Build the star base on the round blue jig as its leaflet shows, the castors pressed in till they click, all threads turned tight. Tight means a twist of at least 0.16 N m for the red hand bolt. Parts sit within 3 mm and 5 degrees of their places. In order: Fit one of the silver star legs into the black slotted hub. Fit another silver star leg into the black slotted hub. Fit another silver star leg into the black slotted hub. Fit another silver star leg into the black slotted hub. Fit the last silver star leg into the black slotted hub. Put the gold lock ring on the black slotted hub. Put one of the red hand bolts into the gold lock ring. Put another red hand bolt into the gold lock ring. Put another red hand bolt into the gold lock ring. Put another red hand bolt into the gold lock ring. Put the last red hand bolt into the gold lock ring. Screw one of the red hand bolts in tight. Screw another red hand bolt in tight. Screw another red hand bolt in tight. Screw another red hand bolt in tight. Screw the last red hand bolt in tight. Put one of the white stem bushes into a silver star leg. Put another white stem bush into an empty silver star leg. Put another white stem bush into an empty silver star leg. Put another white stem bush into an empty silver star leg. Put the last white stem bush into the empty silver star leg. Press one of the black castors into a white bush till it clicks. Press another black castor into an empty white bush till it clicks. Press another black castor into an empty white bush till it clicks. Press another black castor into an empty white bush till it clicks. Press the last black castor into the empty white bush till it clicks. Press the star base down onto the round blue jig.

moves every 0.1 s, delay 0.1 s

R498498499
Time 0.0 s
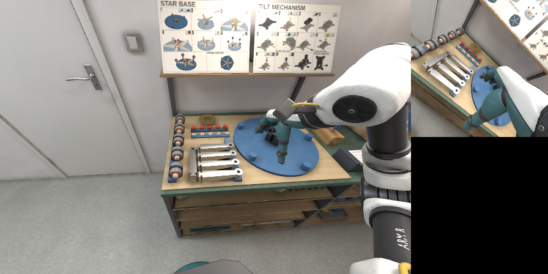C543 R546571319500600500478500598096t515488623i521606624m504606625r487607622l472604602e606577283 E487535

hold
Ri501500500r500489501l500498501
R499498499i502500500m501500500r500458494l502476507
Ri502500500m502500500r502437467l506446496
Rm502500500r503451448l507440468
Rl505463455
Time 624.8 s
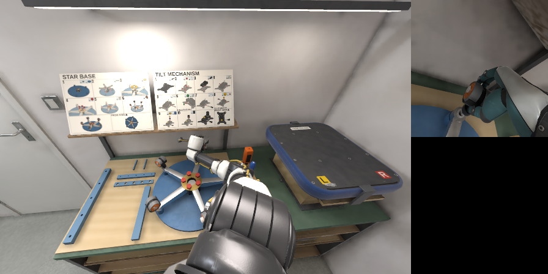C538 R493663431506597525522474594046t516517624i525577625m506578625r490543556l478542551e530611328 E435538

R500499498503498499500
R500499498503499499500
R500500499502499499500
R500501499
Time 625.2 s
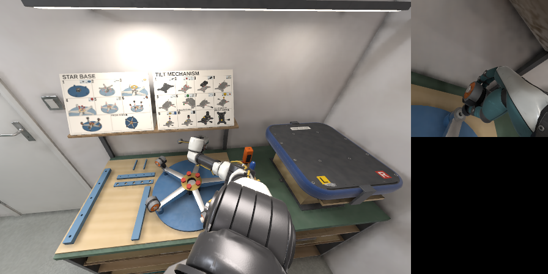C538 R493663431506596529520471594046t516517624i525577625m506578625r490543556l478542551e531611328 E435538

R499502499
R500502499
R500503499
R500503499
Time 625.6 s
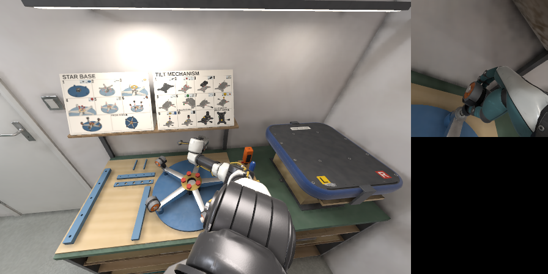C538 R493665431507595529519470594046t516517624i525577625m506578625r490543556l478542551e530612327 E435538

R499502498
hold
hold
hold
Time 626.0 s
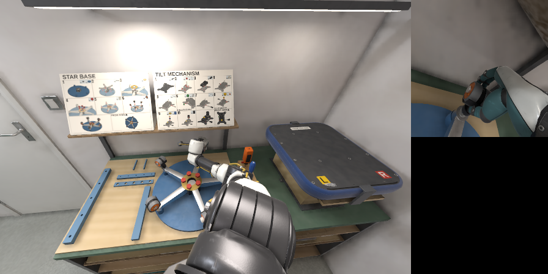C538 R493667431507595529519470593046t516517624i525577625m506578625r490543556l478542551e529613327 E435538

R501501499
R500504499
R499504499
R499502499
R499500499
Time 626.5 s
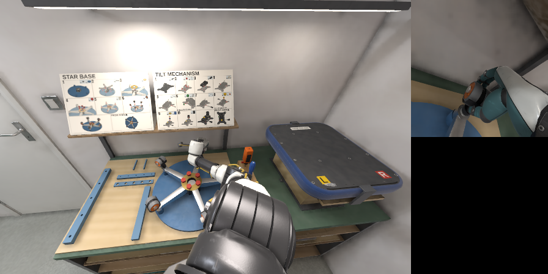C538 R493669431507595529519470594046t516517624i525577625m506578625r490543556l478542551e528614326 E435538

R498501498
R499503499501500500500
R500506499
R501508499502500500500
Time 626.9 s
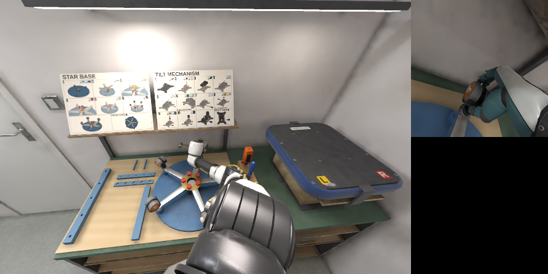C538 R492670432507595530519470593046t515517624i525577625m506578625r490543556l478542551e526615326 E435538

R501511500
R501514500501500499500
R501516500501500499500t507557470i496467490
R501517500
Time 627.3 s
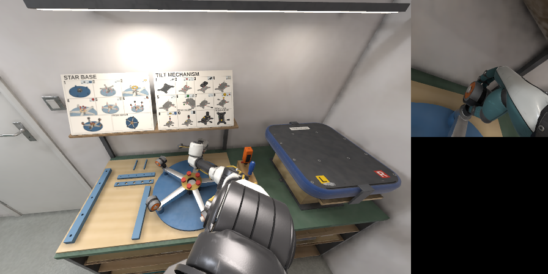C538 R492670433507595532518467593046t515518624i525578625m506578625r490543556l478542551e524615327 E435538

R502518500501500500500
hold
hold
hold
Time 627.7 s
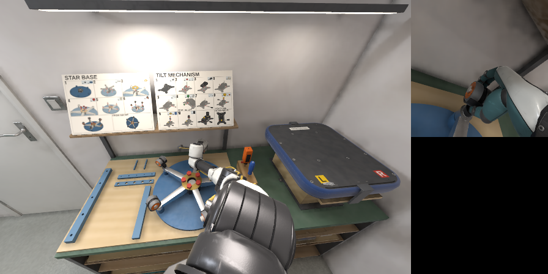C538 R492671435507594535518465592045t514517624i523578625m505578625r490543556l478542551e523616328 E435538

R502518500
R502519500
hold
hold
R503513499
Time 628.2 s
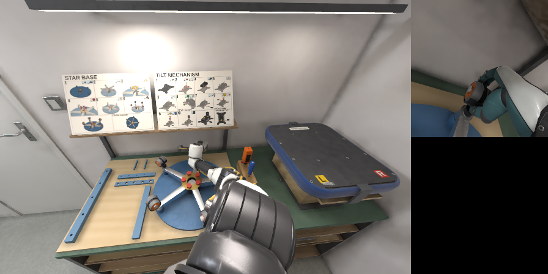C538 R492671435507593535518464592045t514517624i523578625m505578625r490543556l478542551e522616328 E435538

R503508499496501501500
R503504499495501501500
R502500498
R501499497497500500500
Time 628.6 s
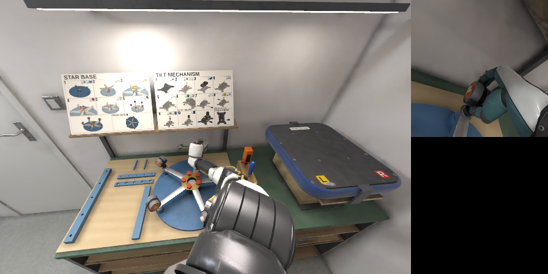C538 R492671433507594532518467593045t514517624i523577625m506577625r490543556l478542551e524615327 E435538

R501498497
hold
hold
R500498498
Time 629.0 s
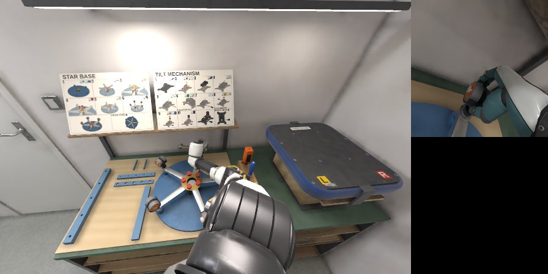C538 R493670432507595531518468593046t514517624i523577625m506577625r490543556l478542551e526615325 E435538

hold
hold
R500497498
R500496498
hold
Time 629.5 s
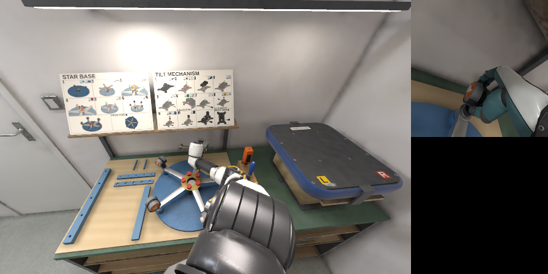C538 R493670431507595532518468593046t515517624i523577625m506577625r490543556l478542551e526615325 E435538

hold
hold
R500498499t505548482i498475494m500476492
Rt501517497i499491499m500491498
Rt500499500i500501500m500501500
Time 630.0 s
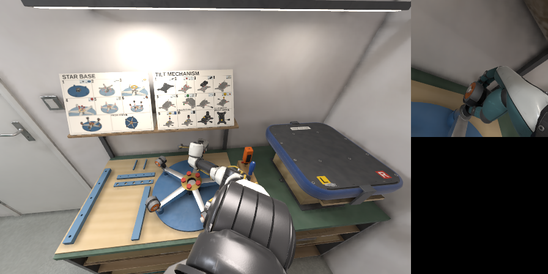C538 R493670431507595532518467593046t515516624i523577625m506577625r490543556l478542551e527615325 E435538

R499499498t500498499i500503500m500503500
Rt500496499i500505500m500505500
Rt500486499i500515500m500515500r500498503l500498503
R500498499t500489500r500497504l500499503
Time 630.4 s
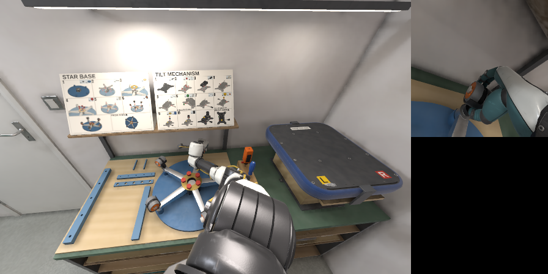C538 R493670431507595530518469593055t514512624i523582625m506582625r490543556l478542551e526615326 E435538

Rt501495501i501505500m500505500r500498507l500499504
R501497499t501498501i501500500m501500500
R500489499t500500501m500499500r500499503
R500479499r500500502l501498503
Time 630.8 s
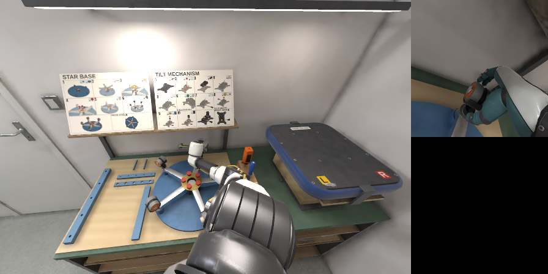C538 R493670431507595530518469593074t515502624i524591626m506591625r490540563l478540556e526615326 E435538

R500468498r500500502
R500465495499499500500l501499503
R496473482497497501500r500500501
R491487467495495501500
